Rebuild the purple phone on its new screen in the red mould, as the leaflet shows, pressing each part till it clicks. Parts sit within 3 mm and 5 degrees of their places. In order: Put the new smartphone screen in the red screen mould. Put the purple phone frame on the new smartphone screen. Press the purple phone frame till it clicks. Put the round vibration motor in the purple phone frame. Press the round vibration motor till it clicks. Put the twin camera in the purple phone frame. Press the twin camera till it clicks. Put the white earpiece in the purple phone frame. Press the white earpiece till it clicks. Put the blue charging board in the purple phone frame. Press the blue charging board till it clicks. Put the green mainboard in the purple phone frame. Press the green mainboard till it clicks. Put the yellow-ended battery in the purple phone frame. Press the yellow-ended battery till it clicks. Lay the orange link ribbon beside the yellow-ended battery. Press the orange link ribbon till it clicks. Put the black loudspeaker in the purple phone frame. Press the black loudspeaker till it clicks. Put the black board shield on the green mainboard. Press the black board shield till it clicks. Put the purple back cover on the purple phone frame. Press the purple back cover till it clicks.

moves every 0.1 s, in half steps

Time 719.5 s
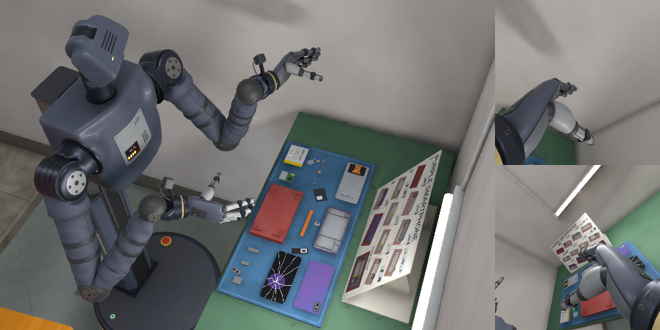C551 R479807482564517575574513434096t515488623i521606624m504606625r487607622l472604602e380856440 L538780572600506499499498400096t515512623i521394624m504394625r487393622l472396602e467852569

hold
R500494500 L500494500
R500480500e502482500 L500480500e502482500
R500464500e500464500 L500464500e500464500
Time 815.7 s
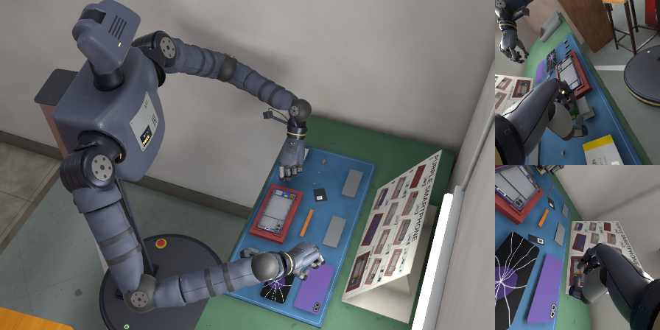C551 R530860451543590494555479581008t517531606i518563608m507544574r491540566l479539559e421827418 L516874546505600497531501595019t517477606i517430607m506456565r490459558l478459553e466824622

L465480420481500471500
L464486412482502472500
L465494404
L467500402498500500500
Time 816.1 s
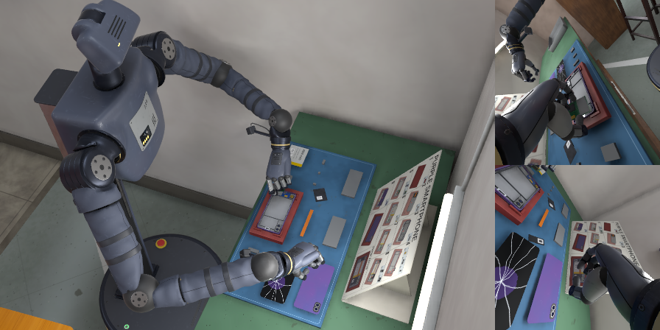C551 R529859451543590494555479581008t517531606i518563608m507544574r491540566l479539559e421827418 L509871527522596486533506594019t517477606i517430607m506456566r490458559l478459554e462830618

L473504407508500515500
L479510418516502526500
L483512428517502532500
L484512436517500532500
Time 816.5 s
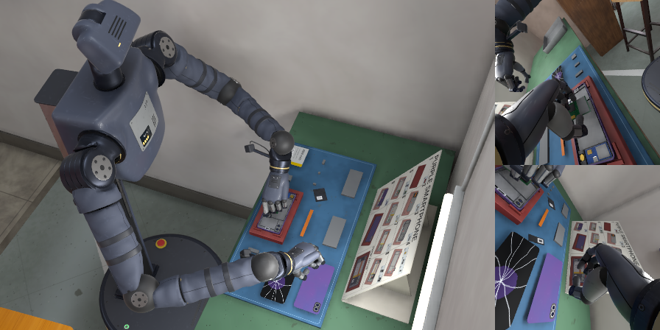C551 R530860451543590494555479581008t517531606i518563608m507544574r491540566l479539559e421827418 L503873509506600495533503594019t517477606i517430607m506456566r490458559l478459554e470833600

L486512450514500526500
L491514465511500519500
L495510483
L499502496500500502500
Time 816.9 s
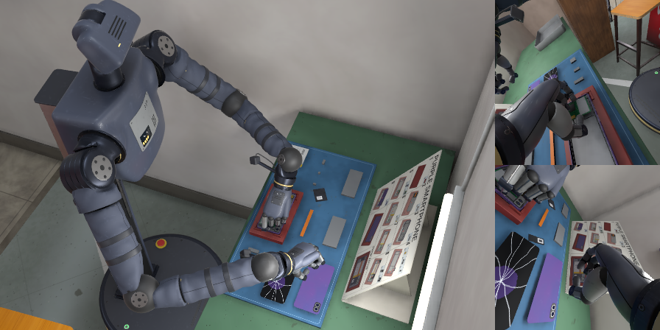C551 R530860451543590494555479581008t517531606i518563608m507544574r491540566l479539559e421827418 L501876501492600503532500595019t517477606i517430607m506456566r490458559l478459554e474832588

hold
hold
hold
hold
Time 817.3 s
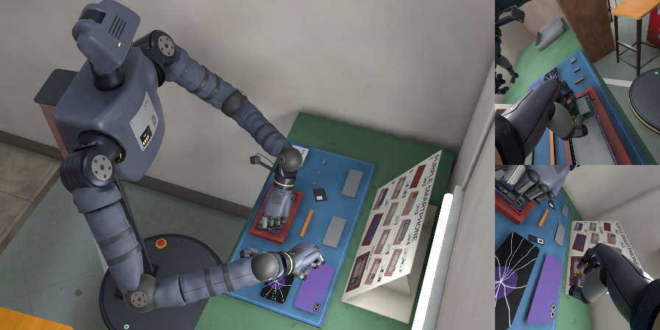C551 R530860451543590494555479581008t517531606i518563608m507544574r491540566l479539559e421827418 L501876501492600503533500595019t517477606i517430607m506456566r490458559l478459554e474832588

L500504502499502506500
L501510506498502510500
L501512506497502509500
L501510504499502504500
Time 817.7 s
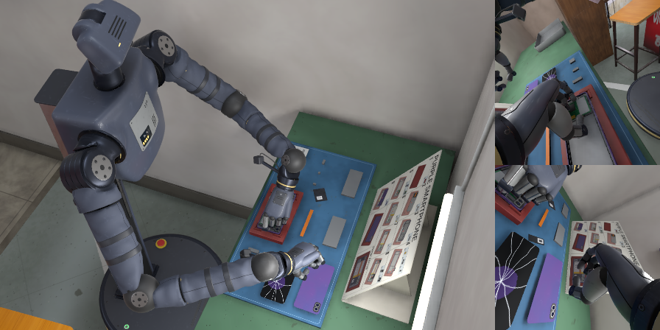C551 R530860451543590494555479581008t517531606i518563608m507544574r491540566l479539559e421827418 L501878502486599501534503594019t517477606i517430607m506456566r490458559l478459554e474833588

L500506500
L500502500t500498499i500502500m500500501
Lt500499500i500501500m500500501
Lt500501500i500499500m500500499
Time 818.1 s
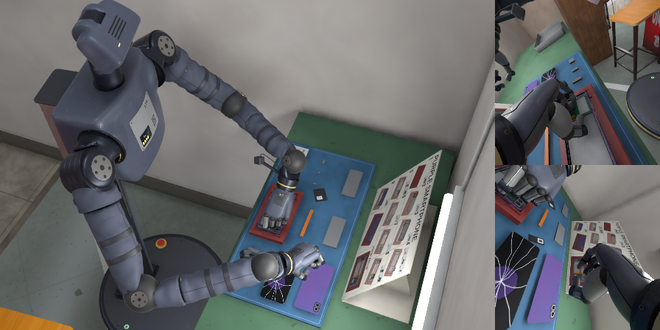C551 R530860451543590494555479581008t517531606i518563608m507544574r491540566l479539559e421827418 L501878502486599501534503594019t517477606i517429608m506456567r490458559l478459554e474833587

Lt500503500i500498499m500500499
Lt500504500i500497500
hold
L500498500m500500503r500500502l500500502
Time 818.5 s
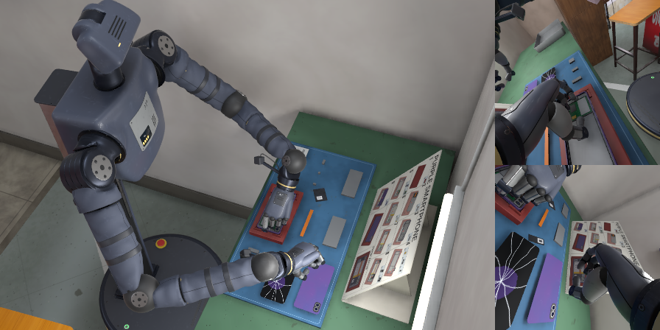C551 R530860451543590494555479581008t517531606i518563608m507544574r491540566l479539559e421827418 L501878502486599501534503594025t517481606i517427607m506456566r490458559l478459554e474833587

L500492500m500501505r500502503
L500484500500500498500t500496500i500504500m500501508r500501506l501502505
L500484500499500492500i500505500
L498490500498500484500t500496500i500505500
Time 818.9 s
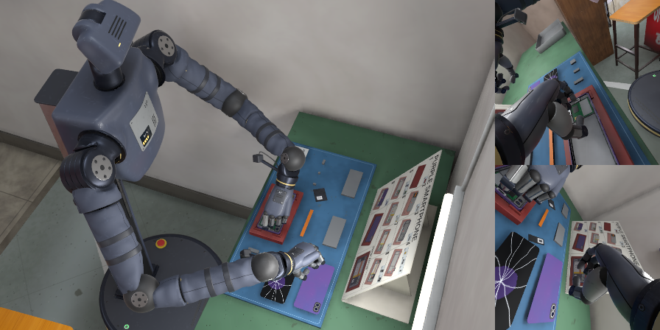C551 R530860451543590494555479581008t517531606i518563608m507544574r491540566l479539559e421827418 L501876502490600501534503594019t517477606i517431607m506457574r490460565l479461559e474832588

L496494503497500482500t500497500i500505500l500500501
L498496502498500484500t500497500i500505500
L500498500498500490500i500505500
Lt501497500i501505500
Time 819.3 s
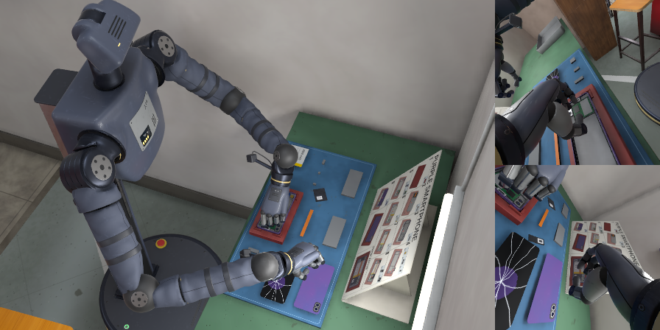C551 R530860451543590494555479581008t517531606i518563608m507544574r491540566l479539559e421827418 L501875502500600499534501594013t517474606i518436608m506457574r490460566l479461559e473833591

Lt501497500i501505500
Lt500496500i500505500
Lt500496500i500505500
Lt500496500
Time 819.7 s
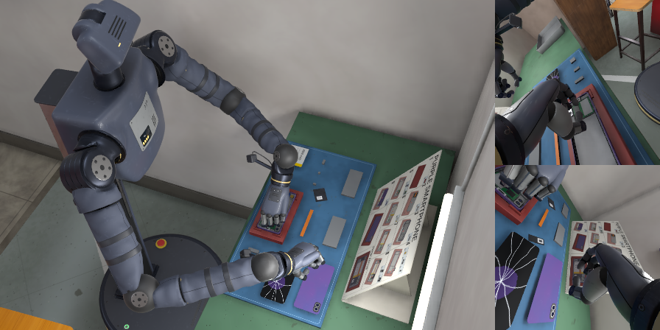C551 R530860451543590494555479581008t517531606i518563608m507544574r491540566l479539559e421827418 L501875502500600499534501594005t517469607i518442608m506457574r490460566l479461559e473833591

Lt500496500
Lt500496500i500501500
Lt500496500
Lt500496500
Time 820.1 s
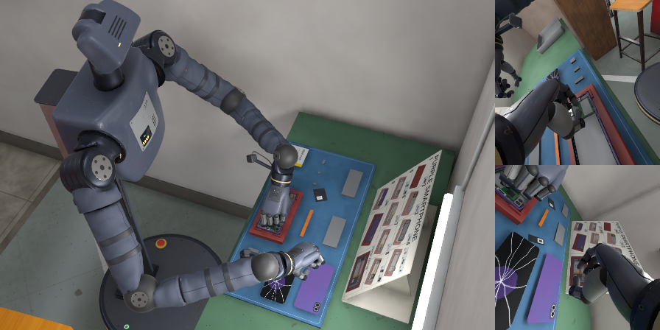C551 R530860451543590494555479581008t517531606i518563608m507544574r491540566l479539559e421827418 L501875502500600499534501594000t518465607i518443608m506457574r490460566l479461559e473833591

L500504500t500499499i500503499
L500516498t501493495i502509495m500500498r500500498l500499498
L497524496502500500500t500500499i500502499m500499500r500501500l501500500
L497524496t501493497i501506497m500500498r500500499l500500499
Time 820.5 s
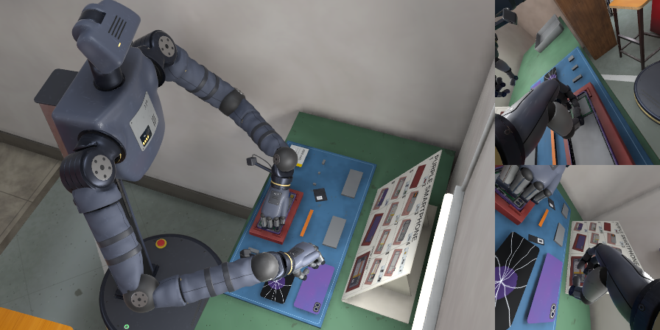C551 R530860451543590494555479581008t517531606i518563608m507544574r491540566l479539559e421827418 L501878502500600500534500594000t518461604i519448606m507456573r490460565l479461559e472834591

L500520498t500501502i499495502m500500501r500500501l500500501
L500520502i499495503
L501528504i499494504
L501536504t499503503i498493505
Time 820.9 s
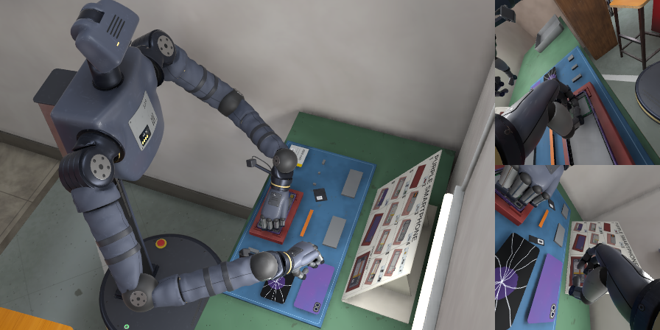C551 R529859451544590494555479581008t517531606i518563608m507544574r491540566l479539559e421827418 L501879501500600499534501594000t518460604i520448604m507457574r490460566l478461559e472834590

L501540504
Lt500501502i499497504
L501530504t500496500i500502501m500500497r500500498l501500498
L501512504t501491496i501507498r500500497
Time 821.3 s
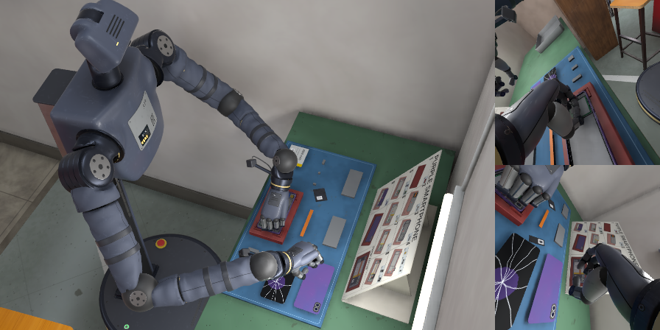C551 R529859451543590494555479581008t517531606i518563608m507544574r491540566l479539559e421827418 L501879501500600498534502594000t518460603i520448604m507457573r490460565l479461558e472834590

L501494506t502488495i502508497m500500497l501500497
L501476508502500500500t502489495m500500497r500500497
L501470508t500503502i499495503m500500502r500500502l500500502
L499480504t500503502r500500502l500500502
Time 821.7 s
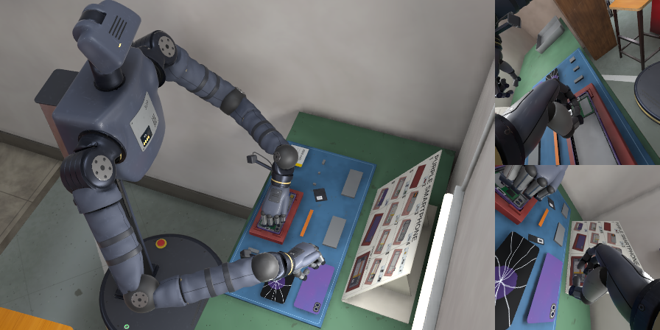C551 R530860451543590494555479581008t517531606i518563608m507544574r491540566l479539559e421827418 L501875502500600500535500594000t518460605i519447606m507457571r490460564l479461558e473833591

Lt500503502
Lm499500502r500500502l500500502
Ll500500501
hold
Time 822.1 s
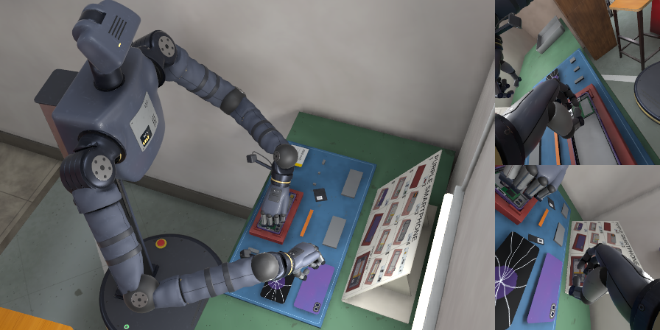C551 R530860451543590494555479581008t517531606i518563608m507544574r491540566l479539559e421827418 L501875502500600500535500594000t518462606i519444608m506457574r490460566l479461559e473833591

hold
hold
L502512500
L504524497
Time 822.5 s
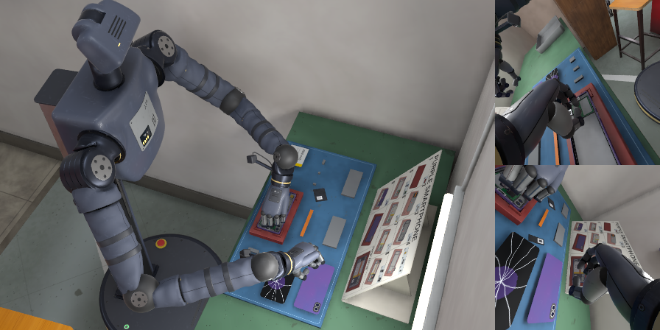C551 R530860451543590494555479581008t517531606i518563608m507544574r491540566l479539559e421827418 L501877502500600500535500594000t518462606i519444608m506457574r490460566l479461559e473833591

L502526500
L500522500
L498522502i500500501
L499528504
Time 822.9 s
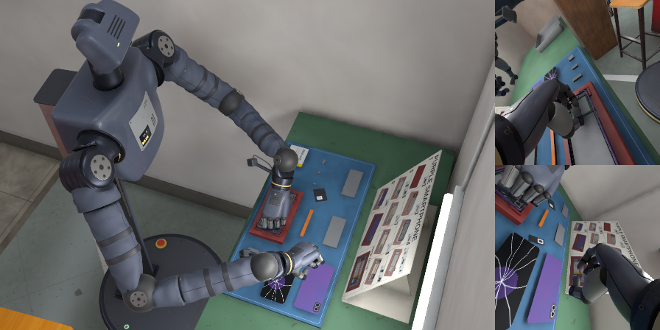C551 R529859451543590494555479581008t517531606i518563608m507544574r491540566l479539559e421827418 L502879502500600498534501594000t518461605i519445606m506457574r490460566l479461559e472834590

L499536504
L499542504t500501502i499498503
L499542506i499497504
L501538508i498497505
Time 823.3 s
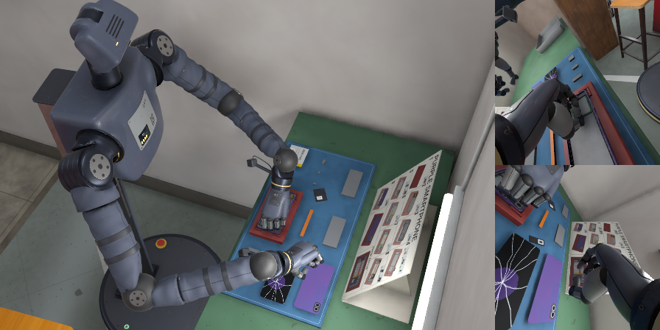C551 R529859452544590494555479581008t517531606i518563608m507544574r491540566l479539559e421827418 L501879501500600497534502594000t518462604i519446605m506457574r490460566l479461559e472834590

L501522508t499501504i498496506
L501502506
L499486506i498496506
L499472506
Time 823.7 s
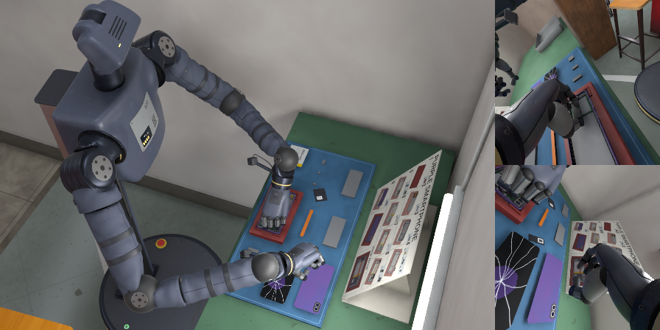C551 R530860451543590494555479581008t517531606i518563608m507544574r491540566l479539559e421827418 L501877502500600500535501594000t517463608i518442611m506457574r490460566l479461559e472834591

L496476503t500500499
Li500501497
Li501502496
L502500500
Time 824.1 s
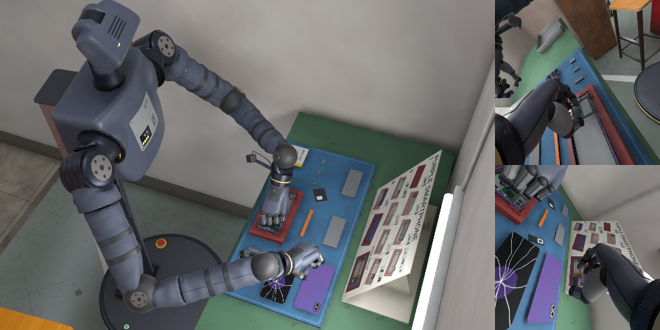C551 R530859451543590494555479581008t517531606i518563608m507544574r491540566l479539559e421827418 L501875502500600500535500594000t517463607i519443608m506457574r490460566l479461559e473833591

hold
hold
hold
L498488500
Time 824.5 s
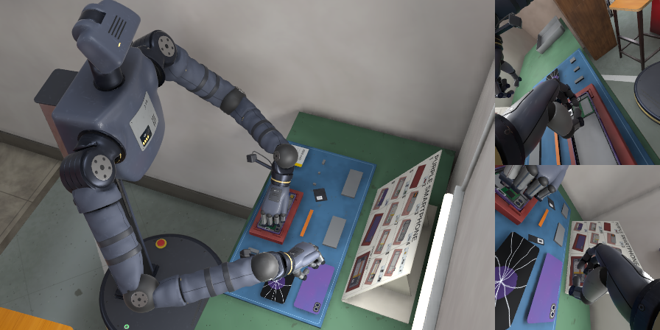C551 R530860451543590494555479581008t517531606i518563608m507544574r491540566l479539559e421827418 L501875502500600500535500594000t517463607i519444608m506457574r490460566l479461559e473833591

L500476500
R500500500 L500474500
L500478500
L500486500
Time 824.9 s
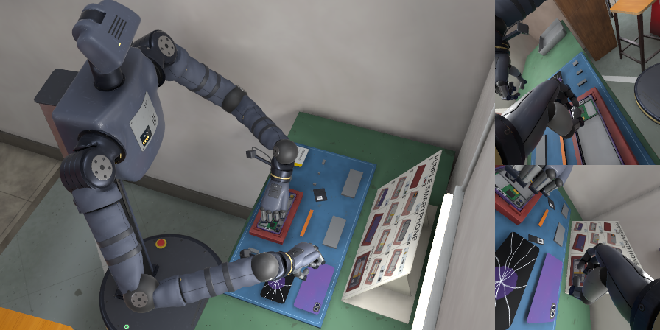C551 R530860451543590494555479581008t517531606i518563608m507544574r491540566l479539559e421827418 L501869502500600500535500594000t517463607i519444608m506457574r490460566l479461559e474832592

hold
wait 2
Lt501503504i499495506m500500504
Lt501515513i497480516m499499520
Lt500535518i499464517m499471544
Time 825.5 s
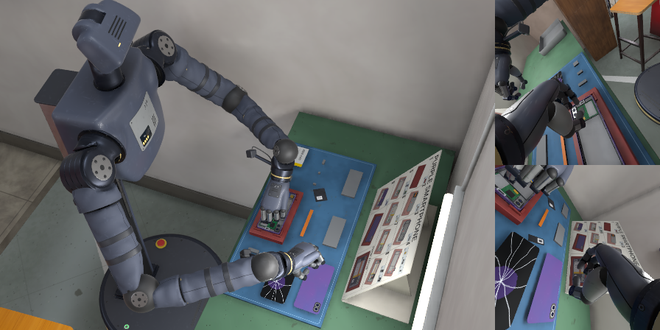C551 R530860451543590494555479581008t517531606i518563608m507544574r491540566l479539559e421827418 L501869502500600500535500594013t518472616i517430621m505457588r490460566l479461559e474832592

Lt500543511i505462509m499445544
Lt498534503i504474501m501446528
Lt498517498i506486498m501463507
Lm501484500
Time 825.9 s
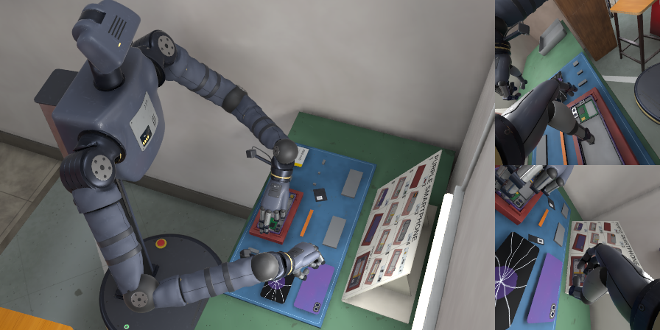C551 R530860451543590494555479581008t517531606i518563608m507544574r491540566l479539559e421827418 L501869502500600500535500594096t516511623i522395625m506398626r490460566l479461559e474832592

hold
L501500504500498500500t499495501i500504501m501504500
L507500519500488500500t499489501i500512501m500511500
L514500538500476500500t500486501i500513501m500511500
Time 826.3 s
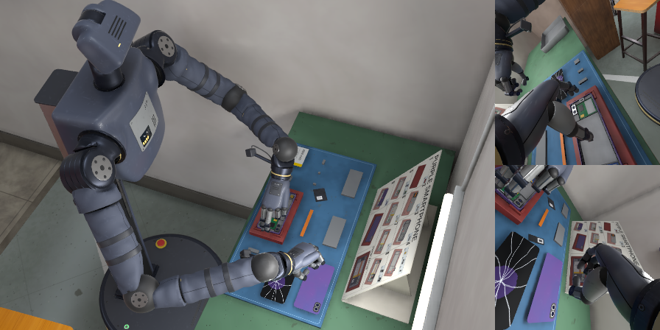C551 R530860451543590494555479581008t517531606i518563608m507544574r491540566l479539559e421827418 L502869505500600500529500596086t515504625i524404626m506402626r490460566l479461559e474832594

L516498552500468500500t500488500i500511500m500511500
L517500558500464500500t500489500i500510500m500512500
L519500558500462500500t500499500i500499500m500501500
L521500557500462500500t501484499i500507500m500507499r500500499l500500499
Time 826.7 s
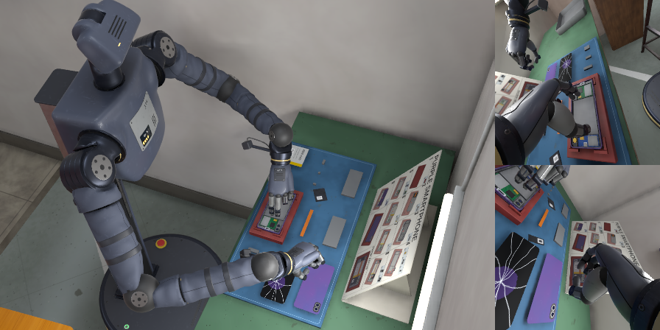C551 R530860451543590494555479581008t517531606i518563608m507544574r491540566l479539559e421827418 L506869517500600500502500600067t515493625i524411626m506411626r490460566l479461559e468832605

L521500557500464500500t500497500i500502500m500504500r499500500l500500501
L519500558500464500500t500498500l500500501
L519500558500464500500t500497500i500502500m500503500l501500500
L519500558500464500500t500501500m500501500
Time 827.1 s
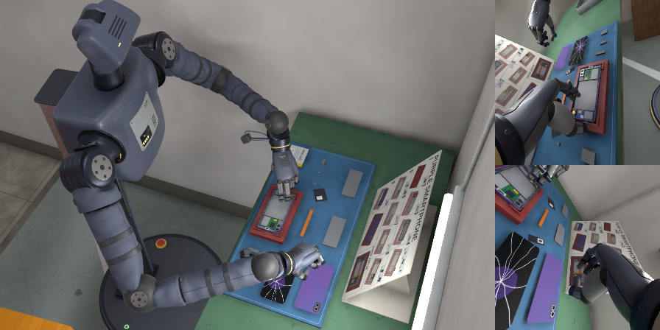C551 R530860451543590494555479581008t517531606i518563608m507544574r491540566l479539559e421827418 L511869530500600499475501597054t515486625i524416626m506418625r490460566l479461560e462832616

L521500557500464500500
L521500555502464500500
L519500556502462500500
L519500558500462500500
